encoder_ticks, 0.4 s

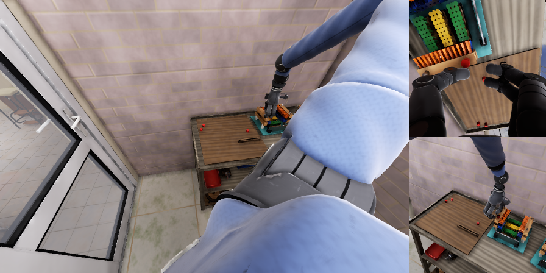R joints 5 122 -54 97 -39 26 -31, 348 -945 161, 1 0 -100, -55 83 0, 29, tips 0 -27 162, 15 24 160, -15 24 160. Torso joints 716. Base. Head -46 44. Camera 109 -71 734, 49 -51 -71, -72 -69 0
2105,3439,1431,3156,1609,2345,1695,29,0,-27,162,15,24,160,-15,24,160,716,0,0,2048,1524,2554

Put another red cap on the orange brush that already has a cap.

2067,3383,1520,3195,1567,2269,1781,28,0,-26,158,15,25,160,-15,24,160,716,0,0,2048,1525,2554
